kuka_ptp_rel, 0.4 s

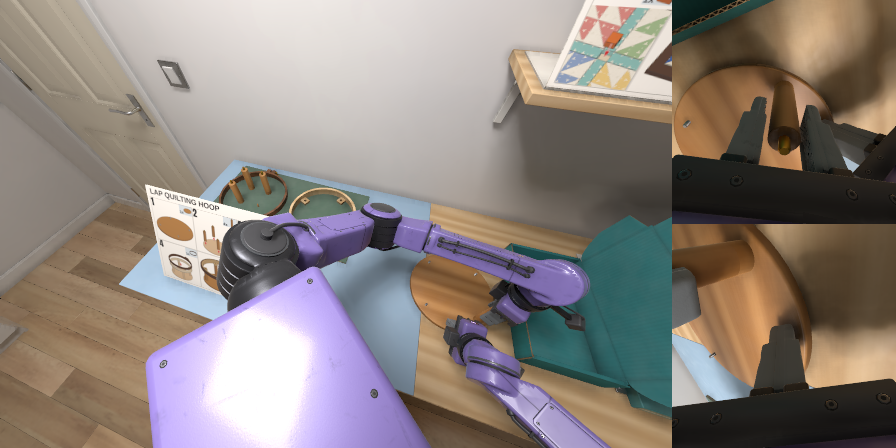R joints 76 32 69 116 -132 -60 -7, 435 16 877, 44 38 -81, -61 -54 -58, 0. L joints 62 10 110 79 -79 -120 -157, 511 -14 935, 0 -1 -100, -98 -19 0, 35. Torso joints 825. Base. Head 58 54. Camera 88 63 1532, 31 51 -80, 85 -52 0

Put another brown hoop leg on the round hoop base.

R: PTP_REL {A1 -0.03, A2 -0.11, A3 0.00, A4 -0.08, A5 0.00, A6 -0.05, A7 0.04}
R: GRIP(0.2)
L: PTP_REL {A1 5.53, A2 4.87, A3 0.72, A4 8.03, A5 9.71, A6 -5.88, A7 15.43}
L: GRIP(51.9)
